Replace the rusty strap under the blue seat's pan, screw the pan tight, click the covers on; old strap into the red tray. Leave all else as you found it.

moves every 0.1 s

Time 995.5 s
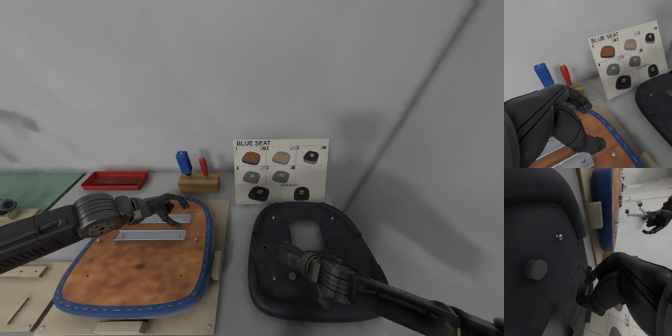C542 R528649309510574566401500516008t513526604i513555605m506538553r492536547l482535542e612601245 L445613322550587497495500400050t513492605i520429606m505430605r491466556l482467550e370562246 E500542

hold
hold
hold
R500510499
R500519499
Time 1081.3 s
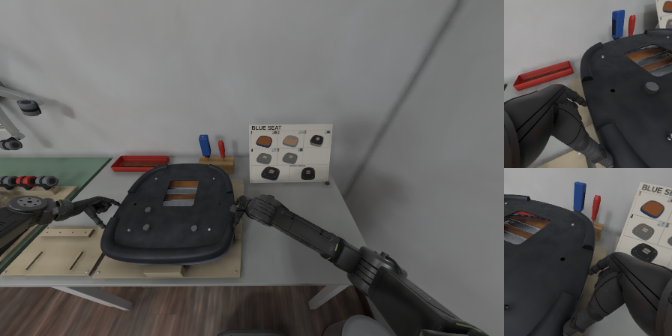C542 R485639339451587496500504600057t512489603i513581606m506536562r492534555l483533550e572612280 L369638338549587496500496400058t513511603i513417605m505463563r491466556l482467550e375573254 E500542

R496507498 L510508500i511505501
R496507498t501500500 L509507500
R496506498 L509506500i511506502
R495506499 L509505501
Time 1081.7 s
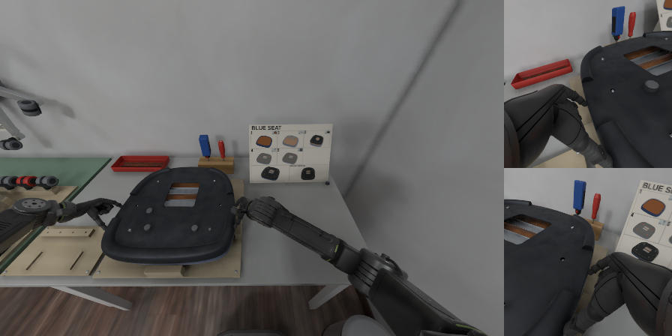C542 R485640340450587497500504600058t512488603i514581606m506536562r492534555l483533550e572613279 L369641339549587496500495400059t512512603i513418605m505463563r491466556l482467550e375575255 E500542

R494506499t502502501 L508504501i511507502
R493506498 L508504500t502498501
R493506497 L508505499
R494506496t502504501i508496501 L509505498
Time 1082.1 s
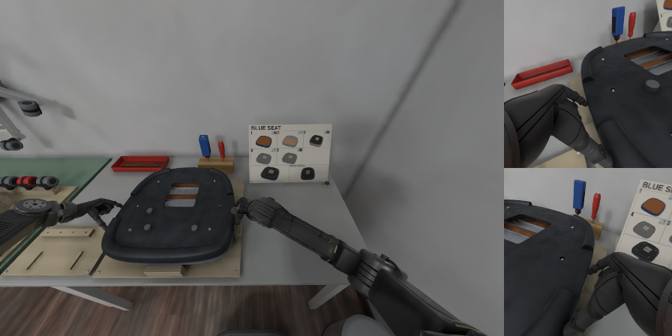C542 R484641340450587497500503600059t512487602i514582606m506536562r492534555l483533550e571613279 L368641339549587497500496400058t512512603i514418606m505463563r491466556l482467550e375576256 E500542

R494506497 L510506499i509507502
R495503498e500498503 L511503500t502497501
R495502497t504504502i508495502 L510502499
R494502498t505504502 Lt503496501
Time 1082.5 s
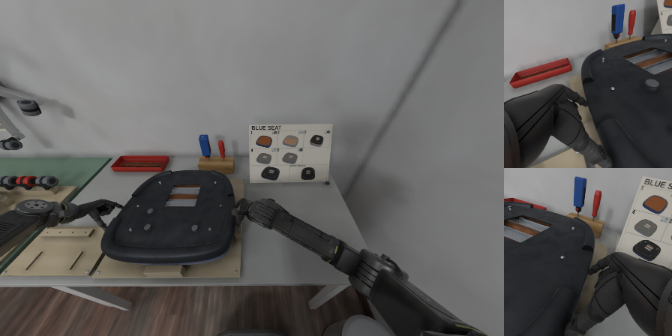C542 R485643340451587496499504600058t510488602i513581606m506536562r492534555l483533550e572613279 L369642339549587496499496400059t511512603i514418606m505463563r491466556l482467550e376576256 E500542

Rt505505501 Li509507501
Rt506505501i508495501 L509502500t504496501i509506501
Ri508496501
Ri508497501 Li508506502
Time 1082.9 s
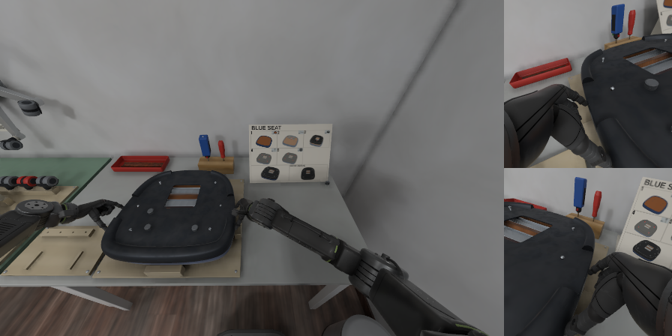C542 R485643340451587496499504600056t511490603i513582606m506536562r492534555l483533550e572613279 L369642339549587496499496400058t511511603i514417605m505463563r491466556l482467550e376576256 E500542

Rt507505502i508497501 Lt505496501i508507502
Rt507505501
Rt508504501i508497501
Rt508503501i508498501 L509502500t506496501
Rt508503500
Rt509502500 Lt507496501i508507502
Ri508498500 Lt507497500
Rt511502500i508499500
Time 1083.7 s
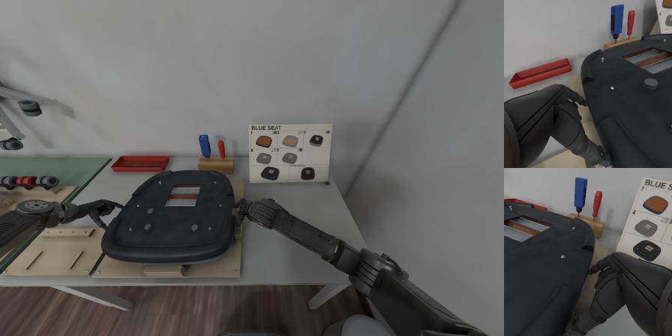C542 R485643340451587496498503600056t511490603i513582606m506536562r492534555l483533550e572613280 L369642339549587496499496400057t511509603i514417606m505463563r491466556l482467550e376576257 E500542

Rt511503501 Li507507501
Rt512503501 Lt508498500
Ri507498501 Lt508497501i507506501
Rt510503500i507497501 Lt511497501
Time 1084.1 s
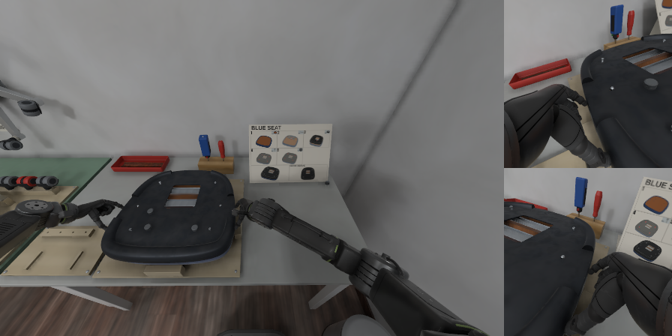C542 R485643340451587496498504600056t511490603i513582605m506536562r492534555l483533550e572613279 L369642339549587496499496400057t511509602i513417605m505463563r491466556l482467550e376576257 E500542

Rt509503500 Lt510497501i507507502
Ri507496501 Li507508502
Rt508503501i507495502 Lt510497501
Rt507503501 Lt510498500
Rt506503501i507494502
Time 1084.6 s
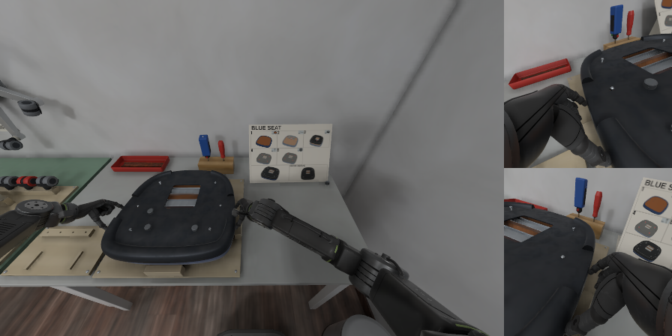C542 R485643340451587496498503600056t511490602i513582606m506536562r492534555l483533550e572613279 L369642339549587496498496400056t511509603i513417605m505463563r491466556l482467550e376576257 E500542

Rt505503500 Lt509498500i506508502
hold
Ri506494501 Lt507497501
Rt505503501
Rt506503501 Lt508497501
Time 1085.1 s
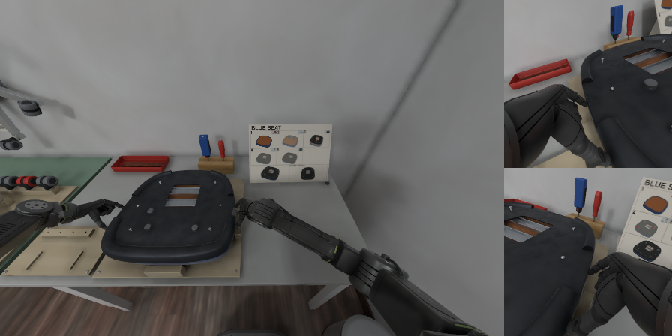C542 R485643340450587496499503600055t510491602i513581605m506536562r492534555l483533550e572613279 L369642339549587496498497400056t511509603i513417605m505463563r491466556l482467550e376576257 E500542

Rt505503502 Lt506497501
Rt508503501i507494502 Lt506497500
Rt507503501 Lt506498500
Lt506498500
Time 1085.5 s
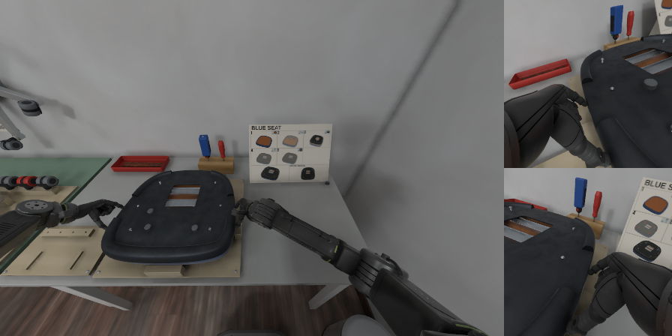C542 R485643340450587496498503600054t510492603i513581606m506536562r492534555l483533550e572613279 L369642339549587496498497400056t510509602i513417605m505463563r491466556l482467550e376576256 E500542

Lt507497501
Rt507502500
Lt506497501
hold
hold
hold
Ri507495501
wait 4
R495502498t506502501i506494502 L508502500
R498502498t504514503i502491501 L504502500
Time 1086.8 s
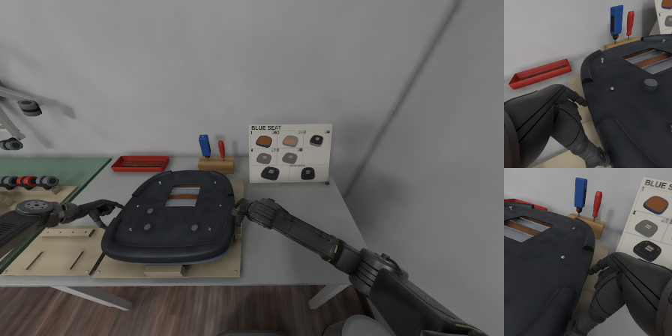C542 R485643340450587496498503600054t510492602i513582605m506536562r492534555l483533550e572613279 L369642339549587496498496400056t510509603i513417605m505463563r491466556l482467550e376576257 E500542

R503502498t503519502i500488500 L500502499
R508502498t503518502i500489500 L495502499i507507502
R511501498i500490500 L493501499
R511499498t502502500i500498500 L494499498t501501500i503505501
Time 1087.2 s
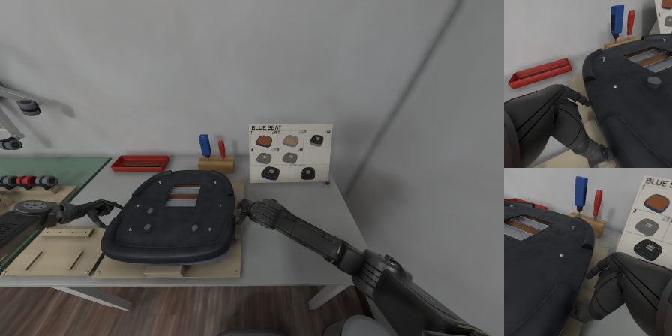C542 R487643339450587495497504600032t512509605i513571606m506536562r492534555l483533550e575613278 L367643339550586495497496400051t516506603i519422607m505463563r491466556l482467550e378578258 E500542

R507497498t501506500i500493500m500500498r500500499l500500499 L497496498t498503500i499500500
R504487499t501511499i501489499m500500497r500500497l500500498 L499486498t497504500i496490498
R502475500t500501500i500499500m500500501r500500501l500500501 L500475499i495488497
R503463500r500500501l500500501 L501463499i495490497
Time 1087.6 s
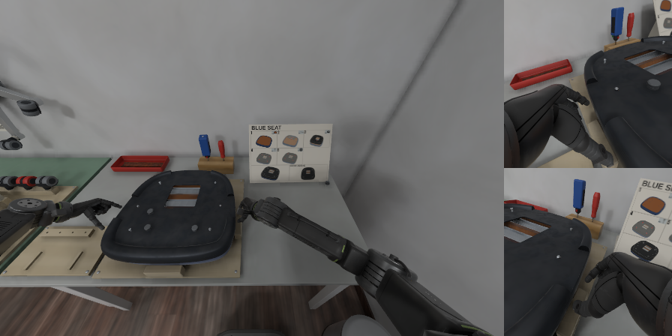C542 R488640339450586495497504600020t513516604i513562605m506536560r492534554l482533549e576612279 L366640339550587495497496400058t513510603i517415606m505463563r491466556l482467550e377576258 E500542

R507458501500501499500 L504456498500500501500
R521467505501502497500e513484511 L517454496500500504500i498497499
R537480511501503494500 L532458494501500507500
R550495516501504492500 L547464491501500510500
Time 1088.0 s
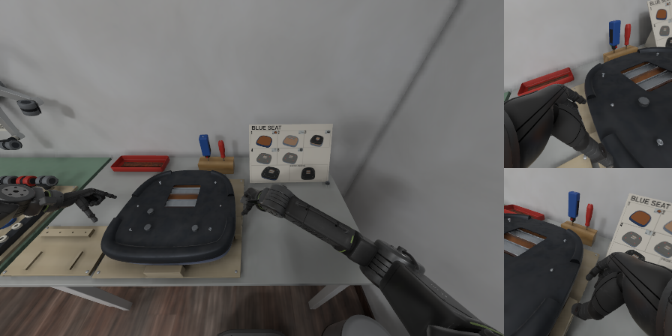C542 R494629341453588497499503600028t512511605i513568606m506536563r492534555l482533550e580607282 L370625338546589495497496400061t513511603i513411604m505463563r491466556l482467550e373566250 E500542

R557504518501505491500 L557469490502499512500
R559509519501505491500 L561472490502500513500
R560510519502505491500 L562473490502500513500
R559511519502505490500e527486491 L562473490501500513500
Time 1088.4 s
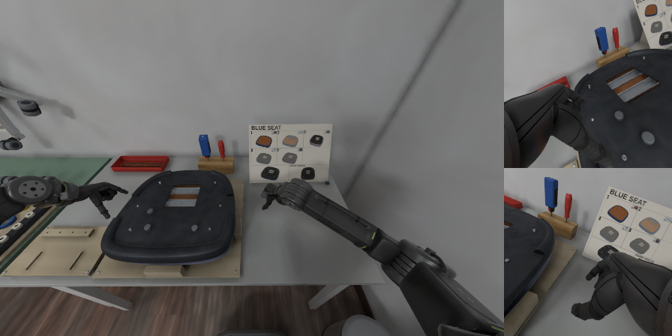C542 R514631348462592500505502600028t512511605i513568606m506536563r492534555l482533550e590603279 L389616335532595497498497400061t513511603i513411604m505463563r491466556l482467550e370556241 E500542

R559511519502506490500e525486492 L562474490501500512500
R559511519501506490500 L562473490501500513500
R560511518501506490500 L562474491501500513500
R560511518502505490500 L561474491502499513500
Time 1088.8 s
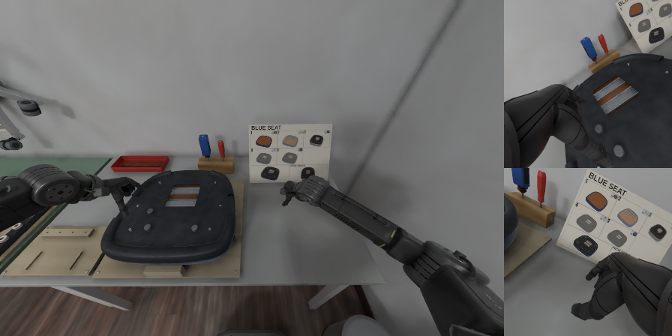C542 R534635354473596504512500599028t512511605i513568606m506536563r492534555l482533550e598598276 L409607332516599497499498400061t513511603i513411604m505463563r491466556l482467550e370556241 E500542

R559511519502505490500 L559475491502499513500
R559511519502506490500 L551478492502499511500e508519536
R559511519502506490500 L540482493501500509500
R559511518502506490500 L525488496
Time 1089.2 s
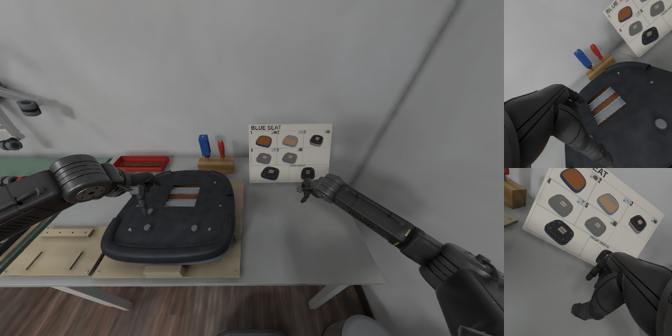C542 R555639361485599507518496598028t512511605i513568606m506536563r492534555l482533550e603595274 L427600329502600500500500400061t513511603i513411604m505463563r491466556l482467550e372562252 E500542

R559511518502506490500
R558511518502505490500e505492501 L504498498
R557510518502505490500
R550509516501505492500 L500500499500500500500
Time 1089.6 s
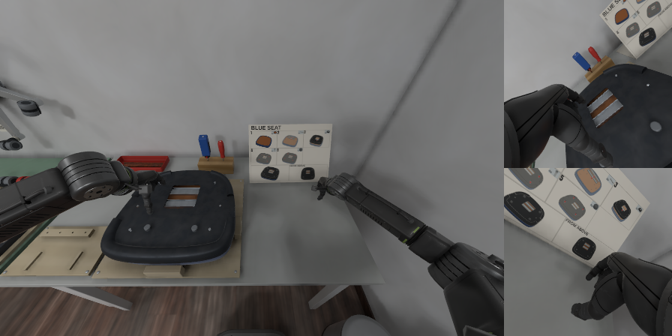C542 R575643368496600509523492597029t512511605i513568606m506536563r492534555l482533550e605593273 L430598329500600500500500400061t513511603i513411604m505463563r491466556l482467550e373563255 E500542

R540507512501504493500 L500500499
R524504507
hold
hold
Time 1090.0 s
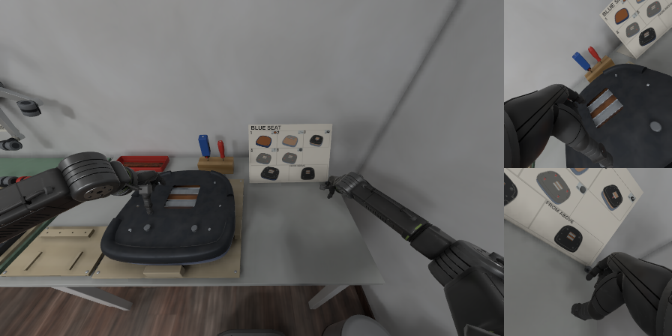C542 R586646371503600510526490596029t512511605i513568606m506536563r492534555l482533550e605592274 L429598329500600500500500400061t513511603i513411604m505463563r491466556l482467550e372563255 E500542

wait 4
L501499499
hold
L501499498
hold
hold
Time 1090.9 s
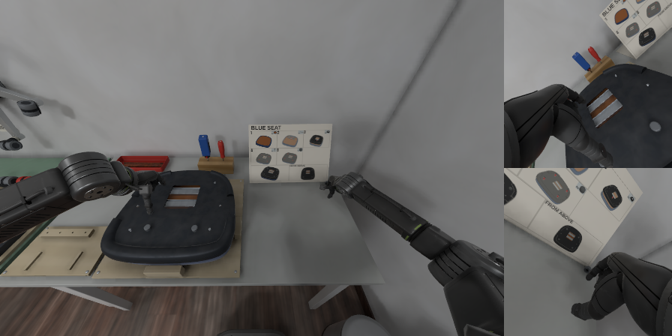C542 R586645371503599510526490596029t512511605i513568606m506536563r492534555l482533550e605592274 L430598328500600500500500400061t513511603i513411604m505463563r491466556l482467550e373563255 E500542

hold
B501500500
B508496500
B520490500
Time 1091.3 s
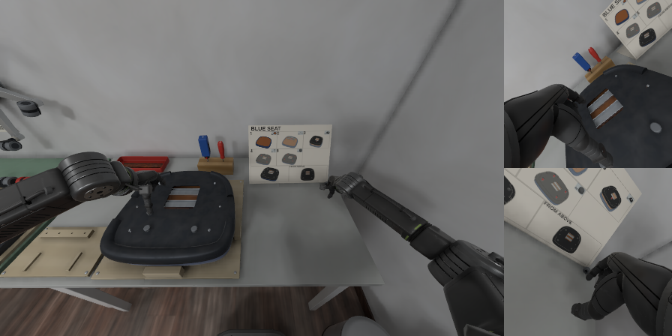C542 R586645372503599510526489596029t512511605i513568606m506536563r492534555l482533550e605592274 L430598329501600500500500400061t513511603i513411604m505463563r491466556l482467550e373564256 E500542

R502502502 B532484500
L504501505 B541480500
B543479500
B539481500
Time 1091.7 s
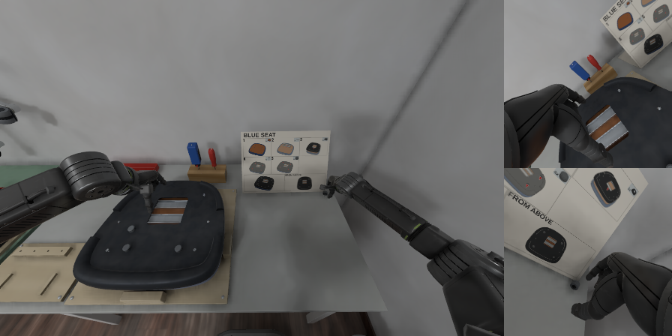C542 R586646371503600509526490596029t512511605i513568606m506536563r492534555l482533550e603592271 L430599328500600499500499400061t513511603i513411604m505463563r491466556l482467550e371564252 E500542

B529486500
B516493500
hold
L497499495
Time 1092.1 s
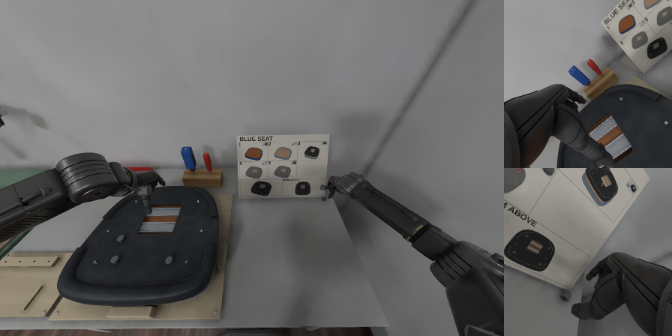C542 R586645370503599510526490596029t512511605i513568606m506536563r492534555l482533550e605592273 L430598328500600500500500400061t513511603i513411604m505463563r491466556l482467550e372563254 E500542

hold
hold
hold
hold
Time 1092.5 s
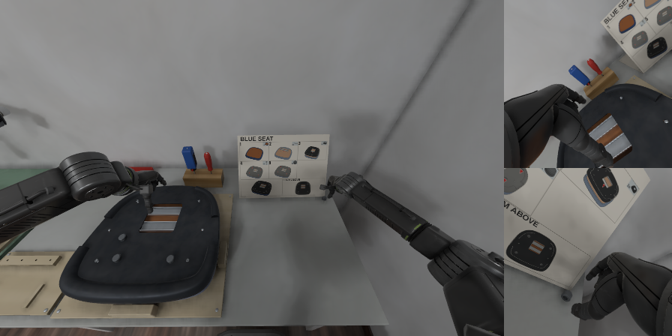C542 R586646371503599510526490596029t512511605i513568606m506536563r492534555l482533550e604592273 L430599329500600500500500400061t513511603i513411604m505463563r491466556l482467550e373564255 E500542

hold
hold
hold
hold
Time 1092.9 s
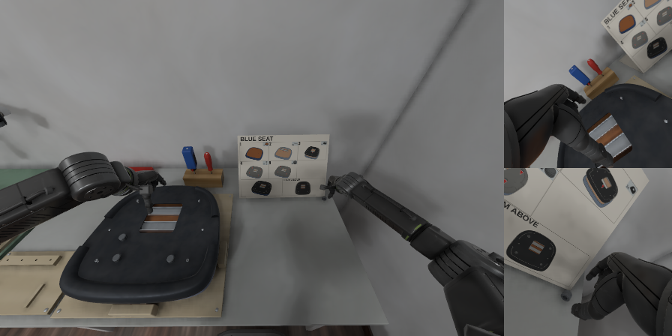C542 R586645371503599510526490596029t512511605i513568606m506536563r492534555l482533550e605592274 L430598329500600500500500400061t513511603i513411604m505463563r491466556l482467550e373564255 E500542

R500502500
R500510500500503500500
R501520501500506500500
R501528501500508500500
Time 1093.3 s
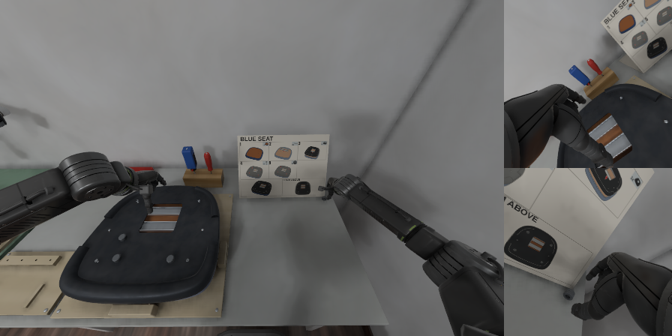C542 R586650372503599510530490595029t512511605i513568606m506536563r492534555l482533550e603593274 L430598329500600500500500400061t513511603i513411604m505463563r491466556l482467550e373564255 E500542

R500532502500508500500
R500529501501506500500
R500524500
R499515496
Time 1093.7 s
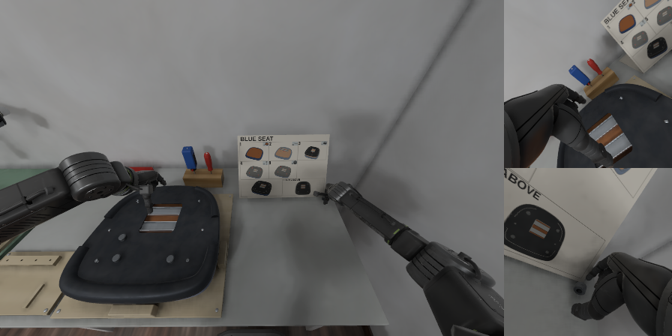C542 R586660372504599510536490593029t512511605i513568606m506536563r492534555l482533550e598598276 L430598328500600500500500400061t513511603i513411604m505463563r491466556l482467550e373564255 E500542

R498508493
R497502491
R497500490
R497499491
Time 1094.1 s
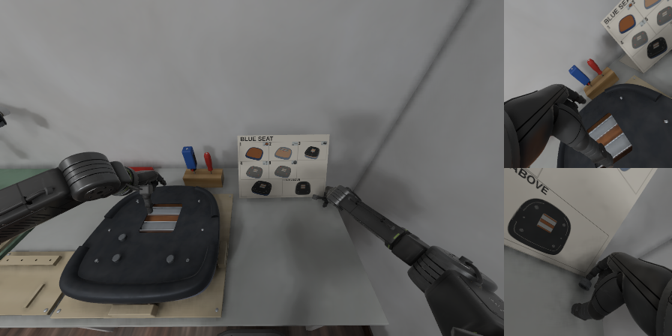C542 R585661370504599510536489593029t512511605i513568606m506536563r492534555l482533550e598599274 L430598328500600500500500400061t513511603i513411604m505463563r491466556l482467550e373564255 E500542

R498497492
R499491495499498500500
R500486499498496501500
R502485505496491501500
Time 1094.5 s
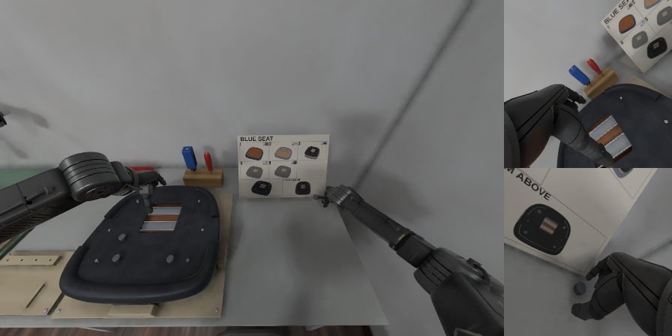C542 R585658368503600509533491594029t512511605i513568606m506536563r492534555l482533550e600599273 L430598329500600500500500400061t513511603i513411604m505463563r491466556l482467550e373564255 E500542

R504487509495488502500
R504491508496489501500
hold
hold
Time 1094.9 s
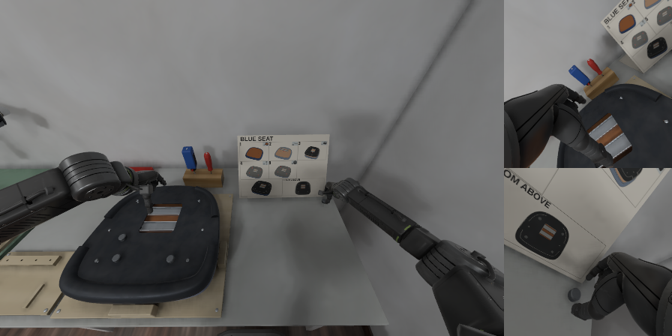C542 R586655371501600505523495597029t512511605i513568606m506536563r492534555l482533550e601595275 L430598328500600500500500400061t513511603i513411604m505463563r491466556l482467550e373564255 E500542

hold
hold
hold
R501508501t500504500i500495500
R502516502t500506499m500500499
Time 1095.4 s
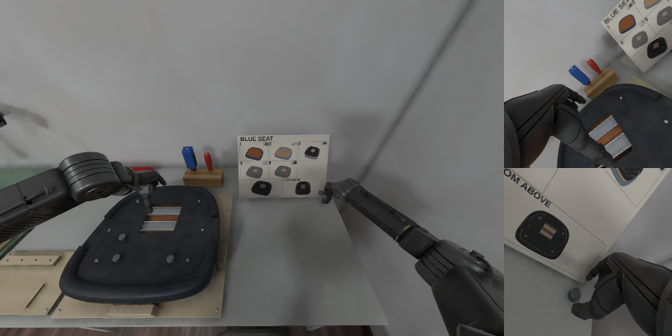C542 R586657371501600505522495597026t512512605i513566606m506536563r492534555l482533550e601595276 L430598329500600500500500400061t513511603i513411604m505463563r491466556l482467550e373564255 E500542

R503521502t500503500i500499500m499500500
R502519500t500502500i500497500
R501512499i500499500
R500506499
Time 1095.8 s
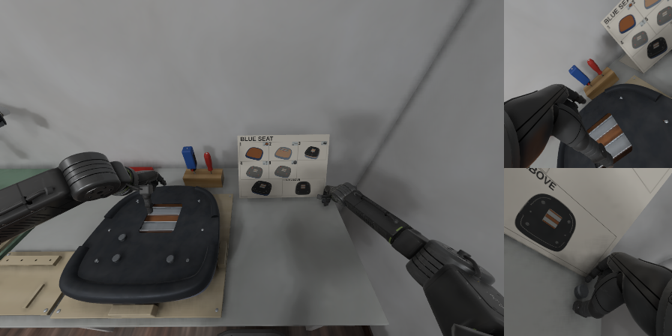C542 R587663372501600505522495597022t512515604i513563606m505536562r492534555l482533550e598597276 L430598328500600500500500400061t513511603i513411604m505463563r491466556l482467550e373564255 E500542

hold
hold
hold
R500499499t501505500i500494500m501500500
hold
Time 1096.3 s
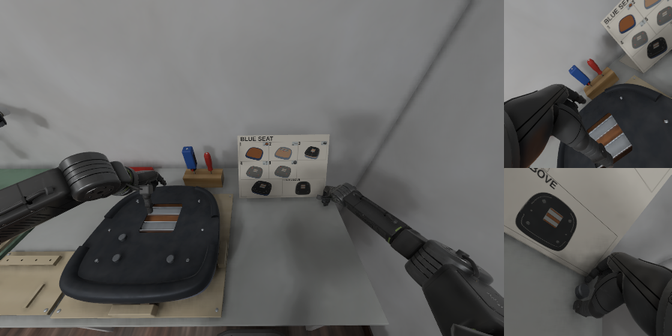C542 R586663372501600505522495597019t513517604i513561606m505536562r492534555l482533550e598598277 L430598329500600500500500400061t513511603i513411604m505463563r491466556l482467550e373564255 E500542

Rt500505500i500493500
Rt500504500i500493500
Rt500504500i500493500
Rt500504500i500493500
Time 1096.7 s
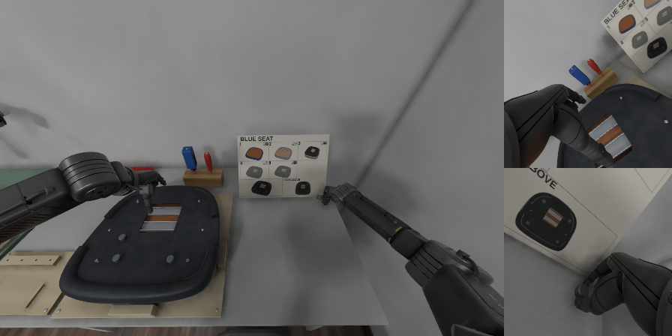C542 R586663372501600505522495597011t513522605i513553606m506536562r492534555l482533550e598598277 L430598328500600500500500400061t513511603i513411604m505463563r491466556l482467550e373564255 E500542

Rt500501500i500497499
Rt500505499i501493498m500500499
Rt501510497i502489496m500500498r500500498l500500498
Rt501513496i502488496m500500497
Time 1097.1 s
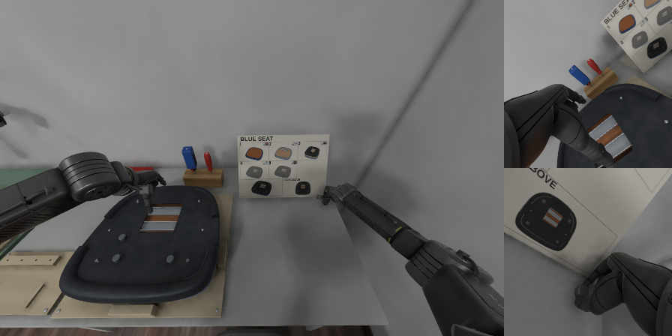C542 R586663372501600505522495597009t513522605i513552606m506536561r492534554l482533549e598598277 L430598328500600500500500400061t513511603i513411604m505463563r491466556l482467550e373564255 E500542

R500494498i502488496r500500497
R500484496t501514497i502487496m500500497l501500498e509492498
R498473493t501513497r500500498e515488495
R493466490501499500500m500500497r500500498l501500498
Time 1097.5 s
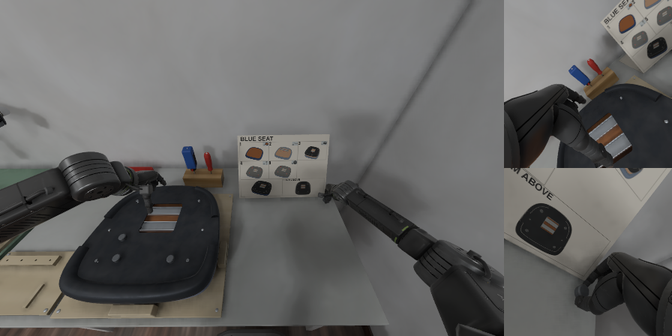C542 R586657370501600505522495597009t513522604i513551606m506536558r492534552l483533547e600596275 L430598328500600500500500400061t513511603i513411604m505463563r491466556l482467550e373563255 E500542

R481465487500497500500
R465468484500494500500m500500497r499500498l500500498
R451472482500492500500
R442476480500491501500m500500498r500500498l500500498
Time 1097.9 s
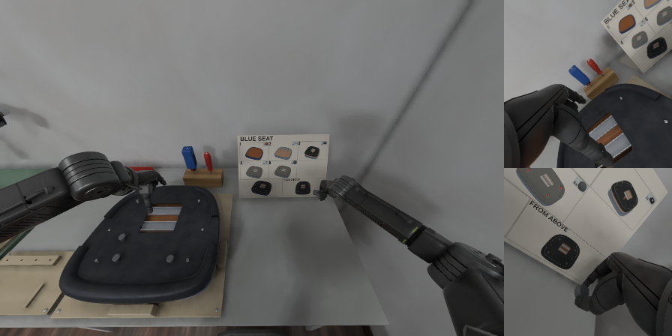C542 R574647366501600506516494599009t513522604i513551606m506537555r492534550l482533545e604593273 L430598329500600500500500400061t513511603i513411604m505463563r491466556l482467550e373564255 E500542

R438478479499490501500
R437479479499490501500m500501498r500501498l500501499e491502509
R436480479499490500500
R436480479500490500500
